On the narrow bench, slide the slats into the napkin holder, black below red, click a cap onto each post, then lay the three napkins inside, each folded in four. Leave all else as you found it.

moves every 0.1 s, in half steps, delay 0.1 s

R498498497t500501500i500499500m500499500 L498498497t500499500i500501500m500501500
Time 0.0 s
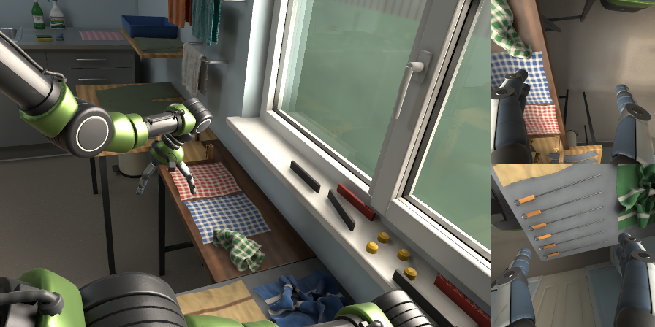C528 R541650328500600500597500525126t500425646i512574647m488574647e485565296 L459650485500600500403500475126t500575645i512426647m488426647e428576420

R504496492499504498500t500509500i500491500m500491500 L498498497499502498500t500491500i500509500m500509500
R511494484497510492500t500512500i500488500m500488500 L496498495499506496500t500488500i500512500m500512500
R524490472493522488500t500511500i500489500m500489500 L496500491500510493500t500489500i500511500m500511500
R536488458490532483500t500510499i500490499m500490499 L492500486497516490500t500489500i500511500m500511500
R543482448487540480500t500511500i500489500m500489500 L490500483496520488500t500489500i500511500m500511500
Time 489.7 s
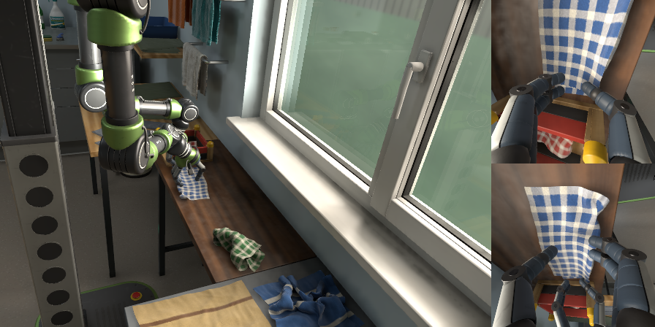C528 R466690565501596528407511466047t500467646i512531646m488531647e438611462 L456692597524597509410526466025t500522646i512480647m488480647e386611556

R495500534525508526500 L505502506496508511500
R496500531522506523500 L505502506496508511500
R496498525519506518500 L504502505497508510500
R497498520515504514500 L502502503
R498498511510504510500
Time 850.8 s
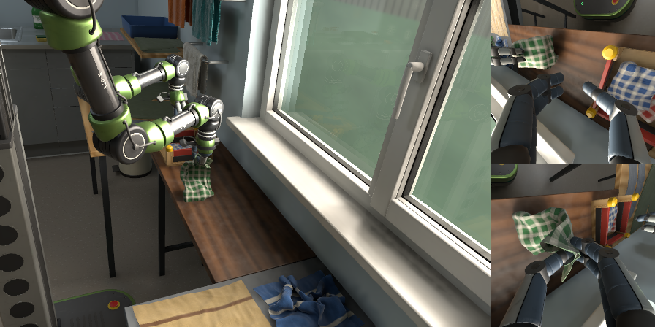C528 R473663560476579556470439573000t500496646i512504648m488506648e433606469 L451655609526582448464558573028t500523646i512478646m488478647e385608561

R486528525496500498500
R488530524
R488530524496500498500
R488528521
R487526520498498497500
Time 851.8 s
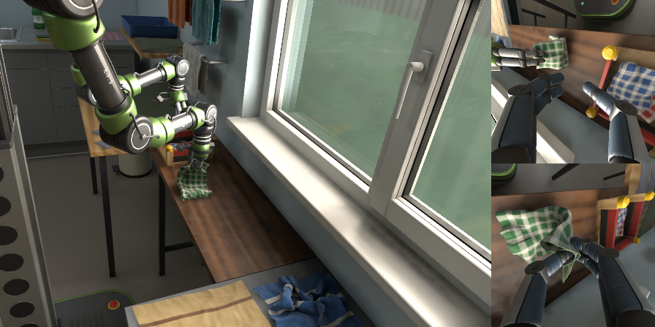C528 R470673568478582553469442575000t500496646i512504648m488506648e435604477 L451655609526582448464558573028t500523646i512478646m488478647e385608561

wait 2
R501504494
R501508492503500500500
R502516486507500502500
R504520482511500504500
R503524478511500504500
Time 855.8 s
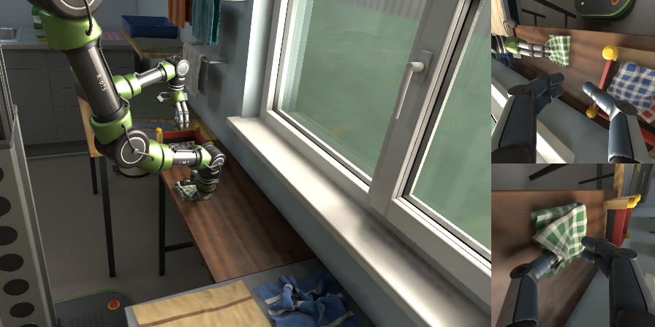C528 R474691556469561573477420556025t500479646i512521646m488520646e435607465 L451655609526582448464558573028t500523646i512478646m488478647e385608561

hold
R499496498
hold
R502496493
R505498486503500500500
R509498476
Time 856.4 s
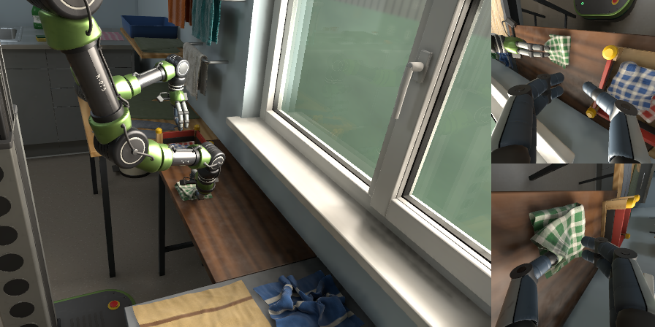C528 R474690556469561573477420556025t500479646i512521646m488520646e434607465 L451655609526582448464558573028t500523646i512478646m488478647e385608561

R512500466504500502500
R516500461
R516498458
R516496458
R514492459
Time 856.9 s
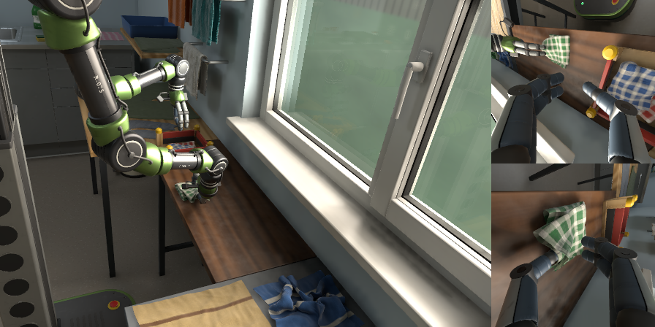C528 R476690550469559575477419554025t500479646i512520646m488520646e434608462 L451655609526582448464558573028t500523646i512478646m488478647e385608561

R513488460
R514482462500498500500
R511480462498498501500
R511476464497498502500
R511476464497498502500
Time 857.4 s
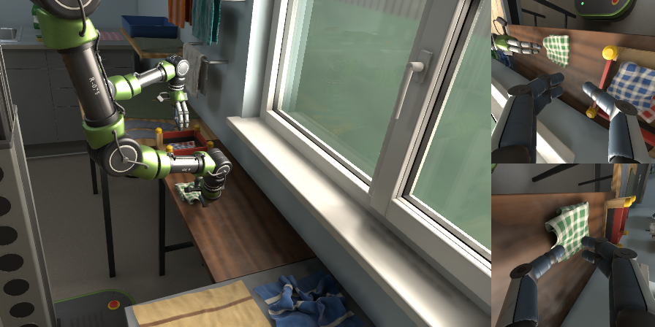C528 R479688543468559574477419554025t500479646i512520646m488520646e432609458 L451655609526582448464558573028t500523646i512478646m488478647e385608561

R511474464497498502500
R511474464497498502500
R509474466497498502500
R509474466495498504500
R509474466495498504500
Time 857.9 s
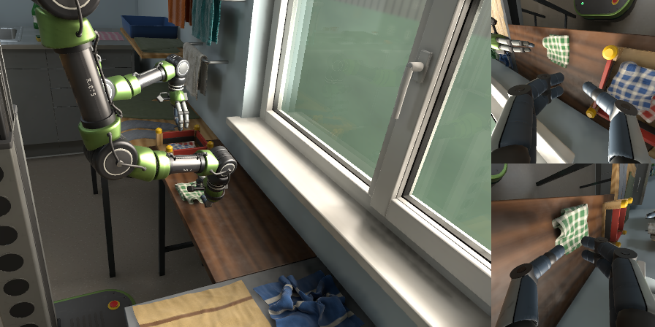C528 R481683536467560572478420556025t500479646i512520646m488520646e431609455 L452655609526582448464558573028t500523646i512478646m488478647e385608561

R511476464495496506500
R511476464493496508500
R511476464493496510500
R511476464493496510500
R509476466493496510500
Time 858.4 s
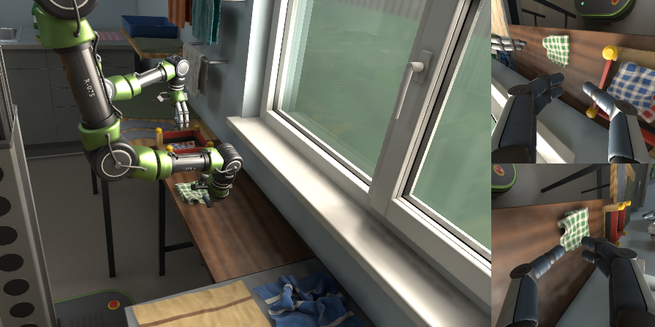C528 R484678529462562569480422559025t500479646i512520646m488520646e431609454 L451655609526582448464558573028t500523646i512478646m488478647e385608561

R509480468494496509500
R505482474496496508500
R504488479496496505500
R502492486
hold
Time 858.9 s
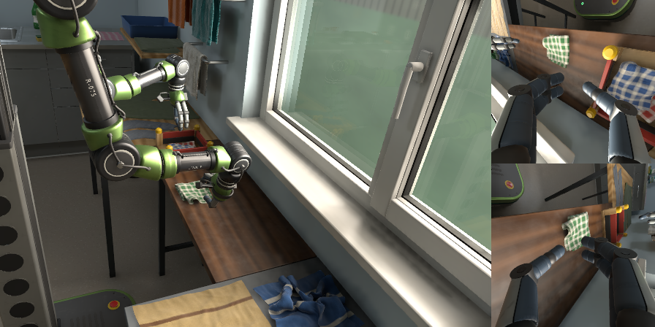C528 R485675523457562566483423561025t500479646i512520646m488520646e433609455 L452655609526582448464558573028t500523646i512478646m488478647e385608561

hold
R499498498
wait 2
R495502504
R490506510498502497500
R482510519495502496500
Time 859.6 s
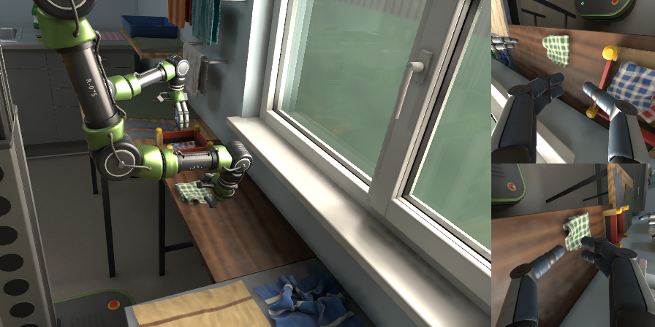C528 R485674523456562565483423562025t500479646i512520646m488520646e434609455 L452655609526582448464558573028t500523646i512478646m488478647e385608561

R476514525492504493500
R473518530492504493500
R474520532493504490500
R472520533493504490500
R472520533493502490500
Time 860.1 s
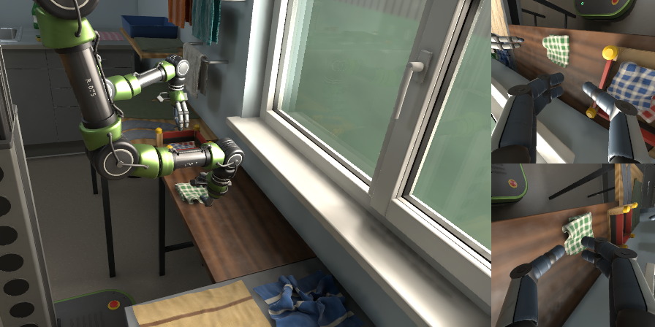C528 R481678528461567563481427566025t500479646i512520646m488520646e431609455 L451655609526582448464558573028t500523646i512478646m488478647e385608561

R472520533493502490500
R474520532493502490500
R472518533493504490500
R472518533493504490500
R472520533493504490500
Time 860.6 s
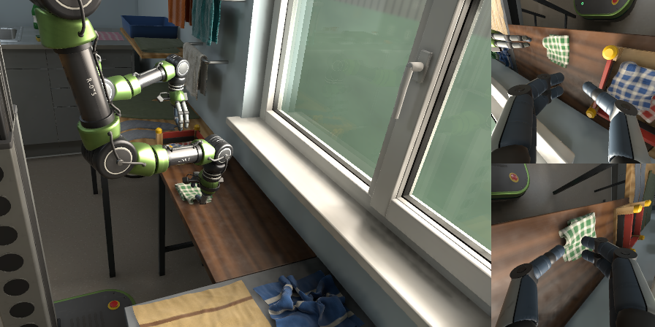C528 R476682535467573560478432570025t500479646i512520646m488520646e430609456 L452655609526582448464558573028t500523646i512478646m488478647e385608561

R474520532493502490500
R477522532494502492500
R477522532495502494500
R479528528495502494500
R482532523496502495500
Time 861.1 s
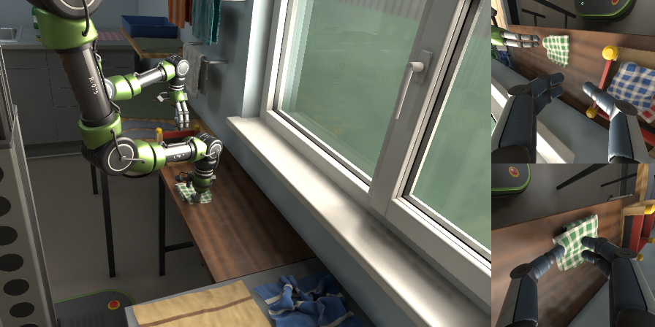C528 R472687542472577557475437573025t500479646i512520646m488520646e429609459 L451655609526582448464558573028t500523646i512478646m488478647e385608561

R488536514
R493534508
R497530502
R497524500
R497516500
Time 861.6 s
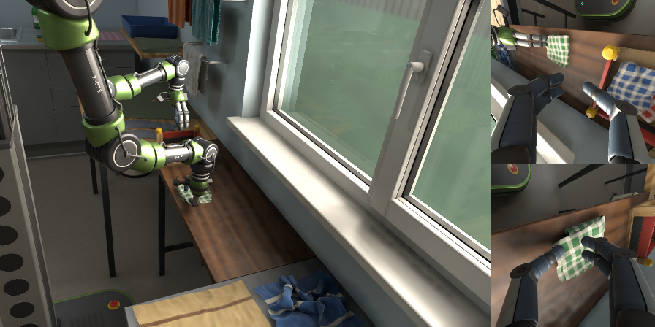C528 R470694545473578556475438574025t500479646i512520646m488520646e430608462 L451655609526582448464558573028t500523646i512478646m488478647e385608561

R494508499
R491502502500498500500
R487500502
R485500504
R485500504500498500500
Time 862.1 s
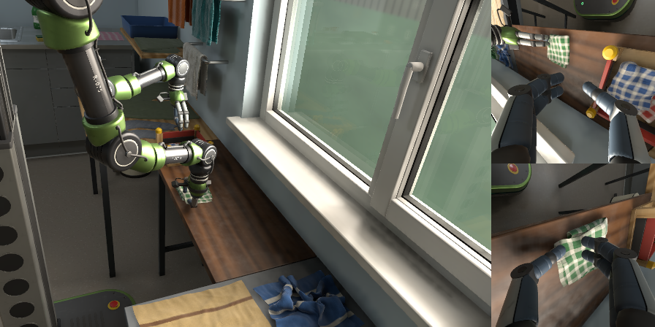C528 R469695545473578556474438574023t500480645i512520646m488520646e431608463 L451655609526582448464558573028t500523646i512478646m488478647e385608561

R485500504500496500500
R485500504t500498500
R485500504t500497501
R486500505500498500500
R488500504
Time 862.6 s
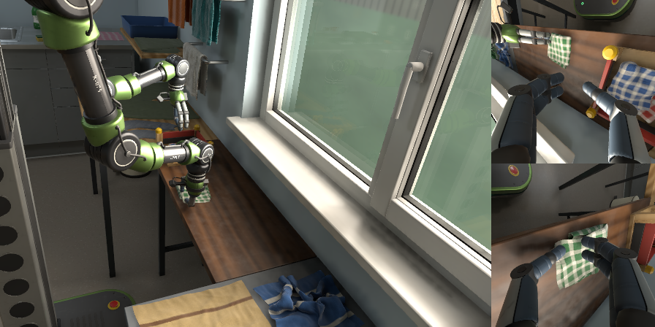C528 R466695546472579555473438574023t500480645i512520646m488520646e430608463 L451655609526582448464558573028t500523646i512478646m488478647e385608561

R491500502t500497501
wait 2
Rt500497501
hold
Rt500496501
hold
R496500498 L499500496t500504500i500496500m500496500
R498494497 L502504489503500500500t500507500i500493500m500493500
R498488497 L506510481505500504500
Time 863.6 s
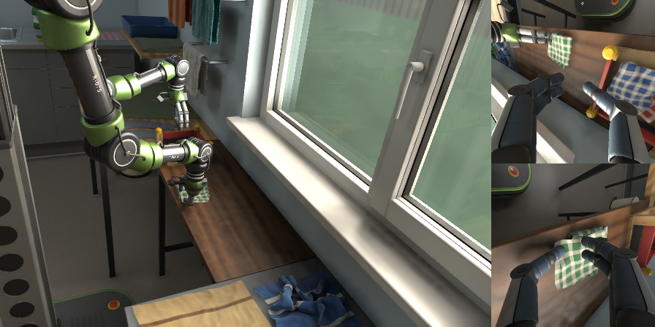C528 R465695547472579555472439574024t500479645i512520646m488520646e429608463 L451655609526582448464558573030t500524646i512478646m488477647e385608561

R499476496 L510520467509500506500
R502468493 L516528455512502506500
R504464489501500502500t500502499 L519534448515502506500
R508466484502498503500 L521536444518504507500
R513470478505498504500 L518538444519504508500
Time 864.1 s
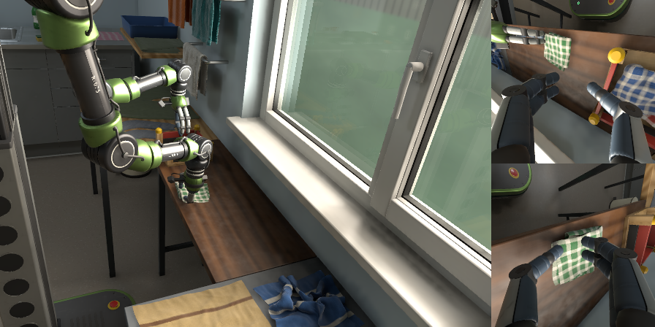C528 R465691546472579555473439574027t500476646i512520646m488520646e428609461 L454660603523585453462552577042t500530646i512471646m488471647e384609557

R518476471506498505500 L519538446519502508500
R522480466506500505500t500501500 L519540446519502508500
R521482464506500508500 L521538444520502507500
R522480466508500507500 L521538444522504509500
R522480466508498507500 L518540444522504509500
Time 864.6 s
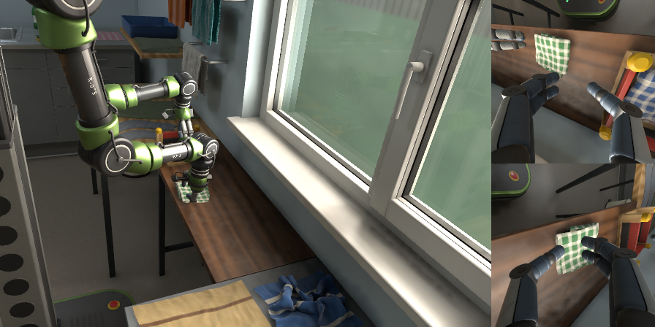C528 R468686541469576557474435572025t500479645i512520646m488520646e428609458 L458668593517592464461540583042t500530646i512471646m488471647e382610552

R524480465508498507500 L519540446520502510500
R524480462506498508500 L519540446519502508500
R528478457506498508500 L519540448520502507500
R532474453507500510500 L517540452520502507500
R536472451507500510500 L515538456520502507500
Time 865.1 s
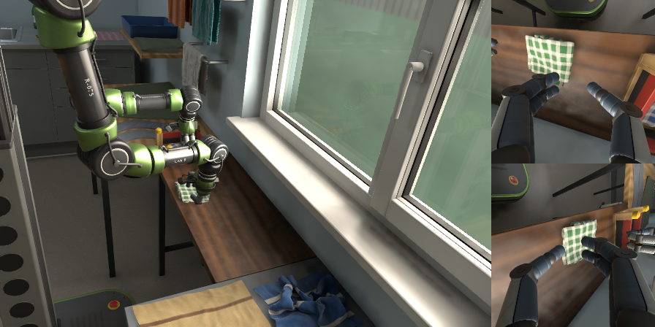C528 R473682534464571561477430568024t500479645i512520646m488520646e428610455 L462676583510597477461525588042t500530646i512471646m488471647e383610550

R534470449507500510500 L514538459519502508500
R534470449507498510500 L514538462518502507500
R536470451507498510500 L512538466518502507500
R534472452507500510500 L508538471515502506500
R532474456504500509500 L506538478514502505500
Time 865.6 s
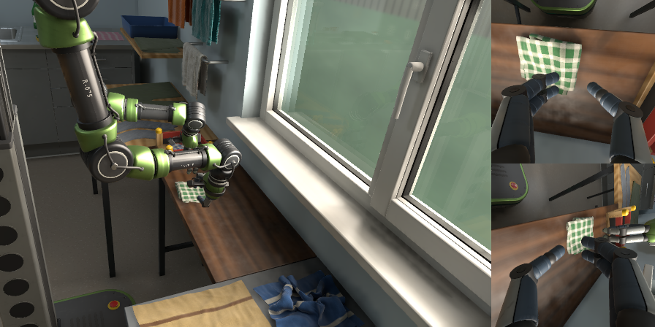C528 R480676525459565564482426564024t500479645i512520646m488520646e429610453 L465684575504599490461511591042t500530646i512471646m488471647e386610548

R524478462503502508500 L502536486511500504500
R518482471 L501528492
L499518496
R506494491501500502500
hold
